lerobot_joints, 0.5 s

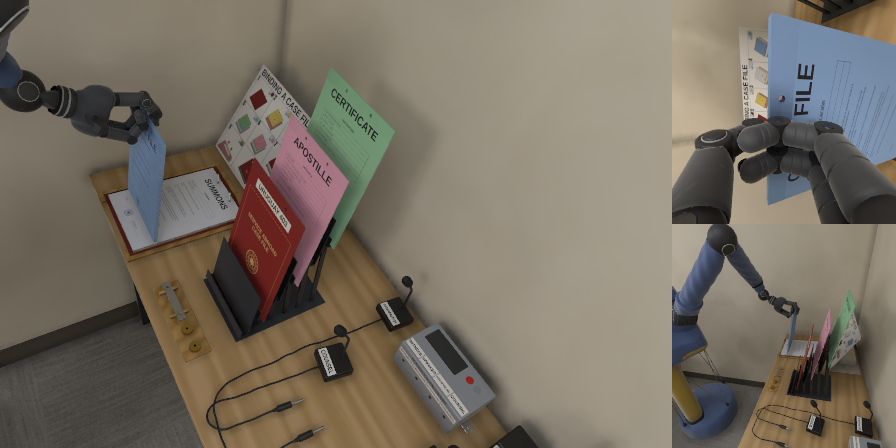R joints -20 138 8 130 -76 -30 32, 648 -660 291, 45 -73 -51, -27 43 -86, 0, tips 0 -12 163, 15 -26 118, -15 -27 117. Torso joints 575. Base. Camera -248 -946 1014, 67 -13 -73, -1 -98 18
{"j1.pos": -19.9, "j2.pos": 138.0, "j3.pos": 8.1, "j4.pos": 130.2, "j5.pos": -76.2, "j6.pos": -30.3, "j7.pos": 32.1, "grip.pos": 0, "thumb_x.pos": 0.0, "thumb_y.pos": -11.6, "thumb_z.pos": 163.0, "index_x.pos": 15.2, "index_y.pos": -26.2, "index_z.pos": 117.5, "middle_x.pos": -15.2, "middle_y.pos": -26.7, "middle_z.pos": 117.2, "t1.pos": 575.4, "forward.pos": 0.0, "left.pos": 0.0, "turn_left.pos": 0.0}

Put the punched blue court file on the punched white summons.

{"j1.pos": -17.9, "j2.pos": 133.5, "j3.pos": 8.4, "j4.pos": 126.7, "j5.pos": -72.7, "j6.pos": -25.0, "j7.pos": 23.6, "grip.pos": 0, "thumb_x.pos": 0.0, "thumb_y.pos": -4.2, "thumb_z.pos": 157.8, "index_x.pos": 15.2, "index_y.pos": -26.7, "index_z.pos": 118.3, "middle_x.pos": -15.2, "middle_y.pos": -26.4, "middle_z.pos": 118.3, "t1.pos": 575.5, "forward.pos": 0.0, "left.pos": 0.0, "turn_left.pos": 0.0}
